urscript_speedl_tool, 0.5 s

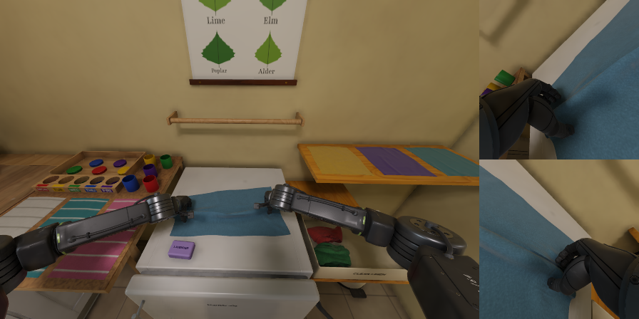R 118 541 431, 0 100 3, 0 -3 100, 32, tips 13 20 104, 17 64 105, 3 65 105, -10 67 102, -23 68 92. L -212 538 405, 0 100 8, 0 8 -100, 55, tips 13 -10 105, 18 -77 106, 3 -78 105, -11 -80 102, -23 -80 90. Base. Head 0 34. Camera 663, 0 57 82, 100 0 0

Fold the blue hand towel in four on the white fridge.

speedl(in_tool([0.001, 0.001, -0.005, 0.00, 0.00, 0.00]), a=5) # right
rq_move(105) # right
set_thumb([0.000, -0.006, -0.001]) # right
set_index([0.000, 0.000, 0.000]) # right
set_middle([0.000, 0.000, 0.000]) # right
set_ring([0.000, 0.000, 0.000]) # right
set_little([0.000, 0.000, 0.000]) # right
speedl(in_tool([-0.001, 0.000, -0.002, -0.01, 0.00, 0.00]), a=5) # left
rq_move(5) # left
set_thumb([0.000, 0.010, -0.004]) # left
set_index([0.000, 0.000, 0.000]) # left
set_middle([0.000, 0.000, 0.000]) # left
set_ring([0.000, 0.000, 0.000]) # left
set_little([0.000, 0.000, 0.000]) # left
set_base([0.000, 0.000, 0.000])
set_head([0.00, 0.00])
